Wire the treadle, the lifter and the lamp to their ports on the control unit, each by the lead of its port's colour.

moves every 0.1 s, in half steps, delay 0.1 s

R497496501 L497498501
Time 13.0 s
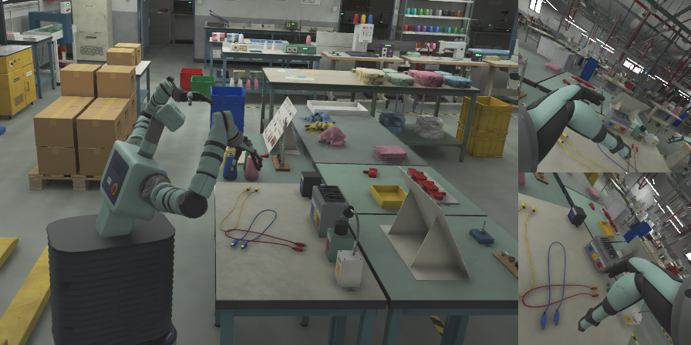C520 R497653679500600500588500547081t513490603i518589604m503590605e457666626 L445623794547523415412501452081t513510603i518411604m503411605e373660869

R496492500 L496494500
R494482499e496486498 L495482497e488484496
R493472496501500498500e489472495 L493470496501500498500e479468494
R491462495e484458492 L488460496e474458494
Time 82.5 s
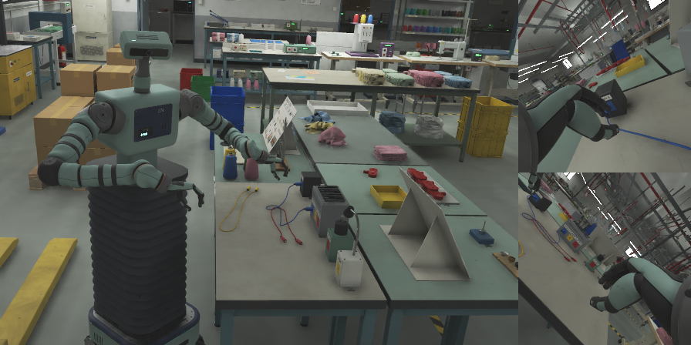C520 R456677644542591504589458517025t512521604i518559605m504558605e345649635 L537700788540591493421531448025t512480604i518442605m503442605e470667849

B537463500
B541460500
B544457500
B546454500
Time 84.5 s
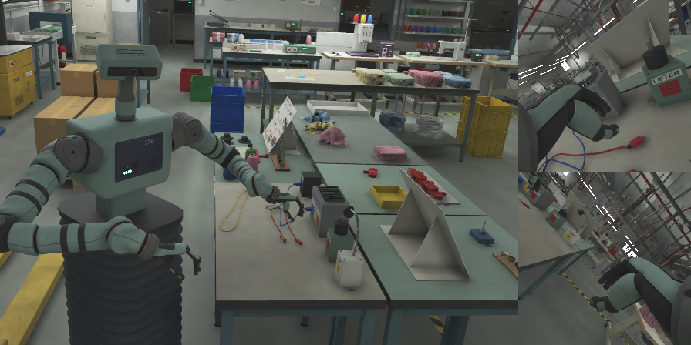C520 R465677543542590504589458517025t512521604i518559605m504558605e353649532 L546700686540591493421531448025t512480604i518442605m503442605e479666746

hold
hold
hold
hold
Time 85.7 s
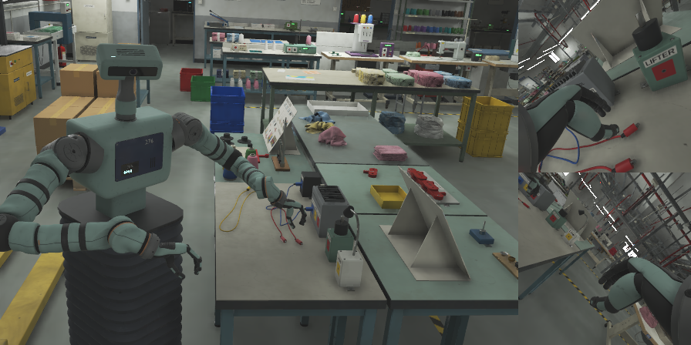C520 R465677543542591504589458516025t512521604i518559605m504558605e354649532 L549710686521598494415515449025t512480604i518442605m503442605e482667743

L510558503500502527500e517506480
L504554502501502516500e509510482
L500540500501502507500
L499526502
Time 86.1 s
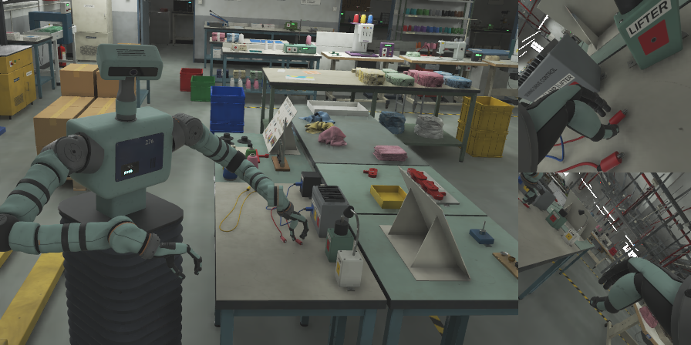C520 R466677543542591504589458517025t512521604i518559605m504558605e354649532 L550723686504600494413500451025t512480604i518442605m503442605e486668739

L497512501
Lm500499501
Lt501495499i500503499m500501500
Lt501490498i500506499m500503500
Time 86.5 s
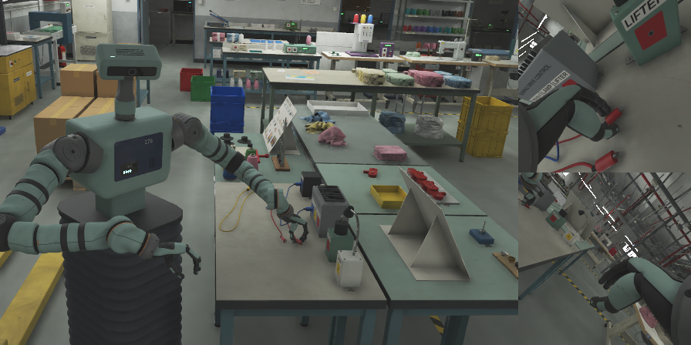C520 R465677543542590504589458516025t512521604i518559605m504558605e354649532 L550724686504600494413501451025t512479604i518442605m504441604e486669739

Lt501488497i500508498m500504499
hold
L497500501t501494498i500504499m500504500
L496482500t501495499i500504499
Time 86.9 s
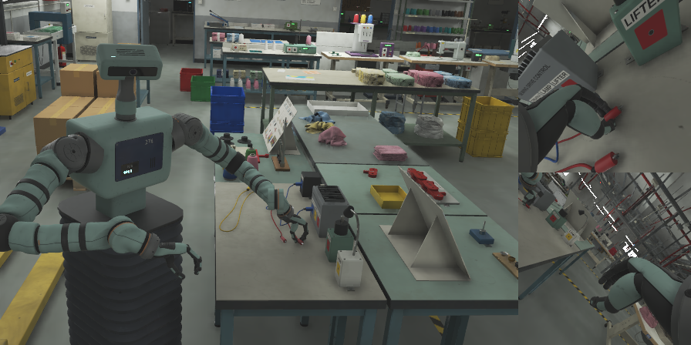C520 R465677543542591504589458517025t512521604i518559605m504558605e354649532 L550725687504600495413501451012t513470602i518447604m504444603e486669738

L496460503497498501500
L495430509491490504500t501495499i500505499m500502500
L493412514484480510500i499506499m500502500
L489418521476472512500t501495499m500502500e502472523
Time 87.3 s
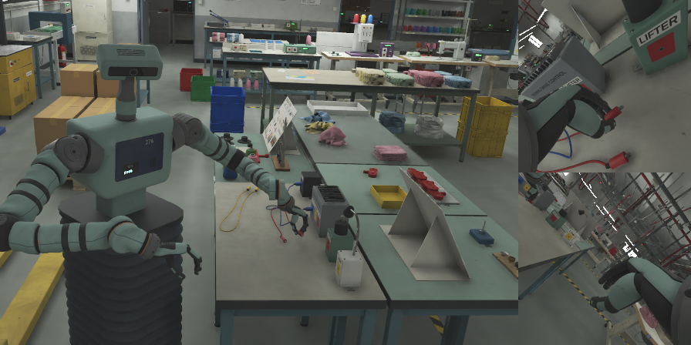C520 R466677543542591504589458517025t512521604i518559605m504558605e354649532 L550714688502599490416496446010t513470602i518447604m504447604e486666741

L486430527469466516500t501494498i499507498m500502500
L487436529468462519500t501493498m500502500
L487440529468462519500i500507498
L485450529469462518500
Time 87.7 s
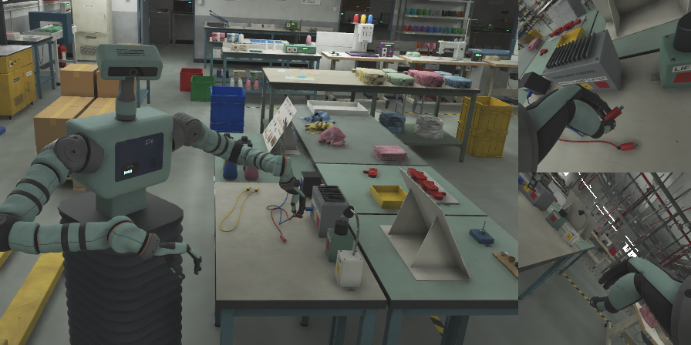C520 R465677543542591504589458517025t512521604i518559605m504558605e354649532 L547699692496594467434472430009t513470603i517448604m504448604e485660747

L485460529469462518500t501492498m500502500
L485484530466462519500i500507498
L485508530466462519500t502494499
L484526528469462518500t502496499i500505499m500501500e460530509
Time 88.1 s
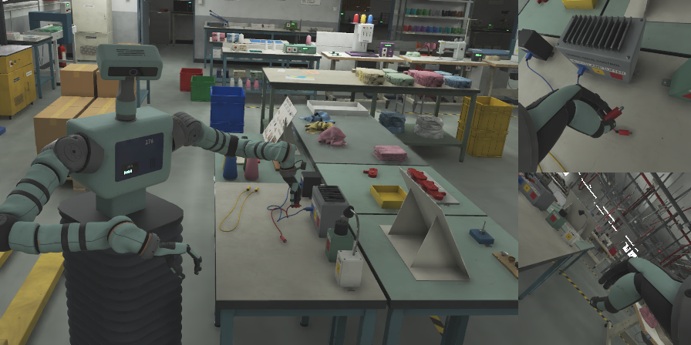C520 R465677543542591504589458517025t512521604i518559605m504558605e354649532 L544693698497582442461446425009t512470603i518448605m503449605e480656753

L484534528469462518500e456538502
L484538528469462518500t501494499i499505499m500501500e454538501
L486542527469464518500t501493498
L506558523475470514500
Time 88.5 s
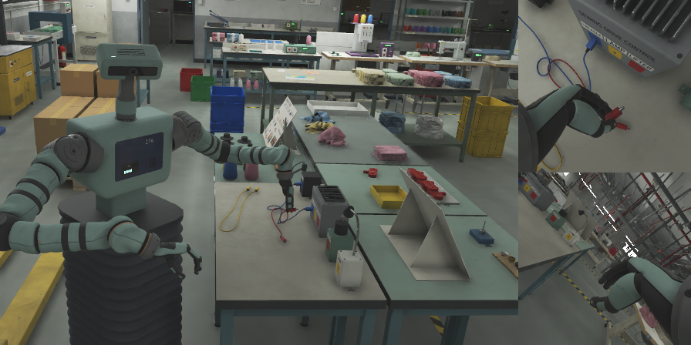C520 R465677543542591504589458517025t512521604i518559605m504558605e354649532 L541701703507565424491424435009t513471604i518448605m503449605e471663754

L527568518482478509500i500507498m500502499
L536554509491488504500
L536532505t502491497i500508497m500503499
L521512502t502489497i499509497e517510480
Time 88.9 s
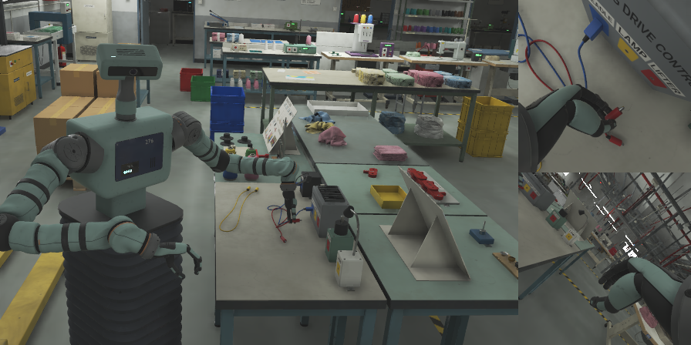C520 R466677543542591504589458517025t512521604i518559605m504558605e354649532 L547713706514555418505417445009t513470604i518449605m503449605e469671749

L506500501t502489496m500503499
Lt501491497i500507498m500502499
Lt501493498i500506498m500501500
hold
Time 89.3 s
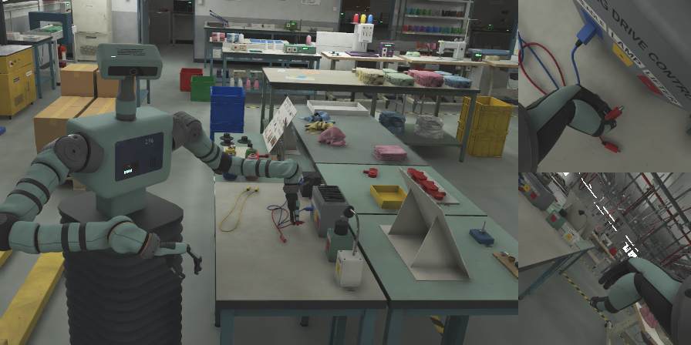C520 R465677543542591504589458517025t512521604i518559605m504558605e354649532 L549715707514556418505417444008t513470604i518449605m503450605e471672746

hold
L513496502499500502500
L528494503500498504500
L537492503499498506500
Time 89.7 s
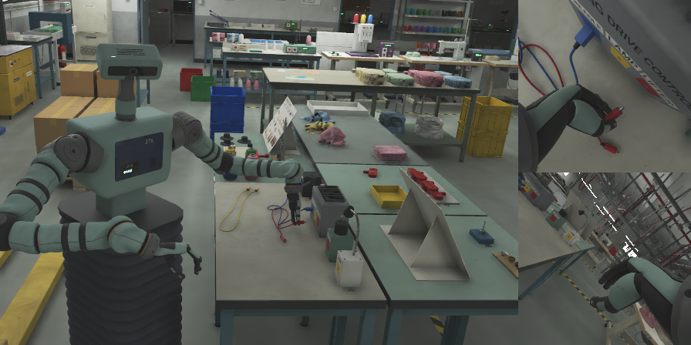C520 R465677543542591504589458517025t512521604i518559605m504558605e354649532 L552714707514556418506417444009t513471604i518449605m503450605e473672746

L540492505499498506500t501491497i500507498m500502499
L534492504500498504500t502490497i500508498
L526494502501498503500t502488496i499509497m500503499
L513494502i499509497
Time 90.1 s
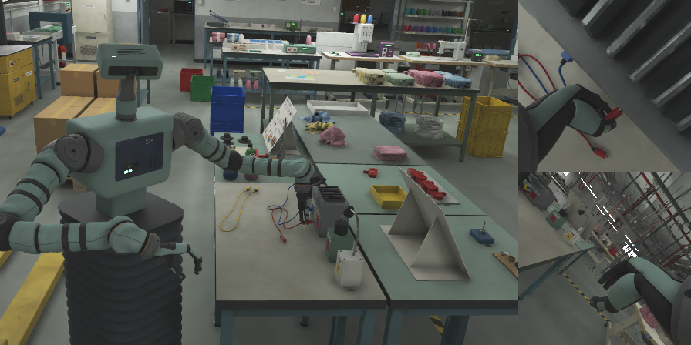C520 R466677543542591504589458517025t512521604i518559605m504558605e354649532 L560714708512556418510417445008t513470604i518449605m503450605e482669742

Li499510497
L497496501
Lt501492498i500507498m500501500
hold
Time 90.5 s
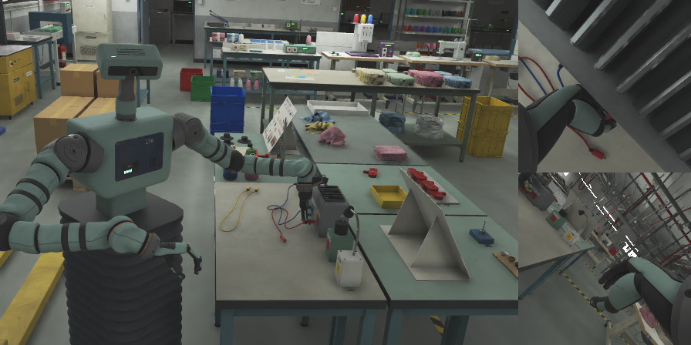C520 R465677543542591504589458517025t512521604i518559605m504558605e354649532 L561713708512556418511417445008t513470604i517449605m503450605e484668741

hold
L502498501499500502500
L504498500500500504500
L504496500
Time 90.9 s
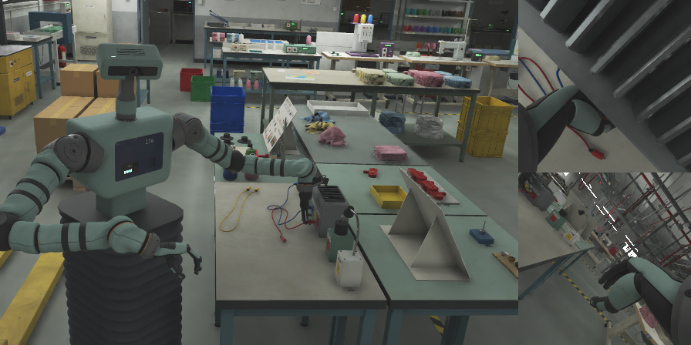C520 R465677543542591504589458517025t512521604i518559605m504558605e354649532 L562714708512556418512417445009t513470604i518449606m503450605e484668740

L504496500
L502496501
L502496501
L504496502
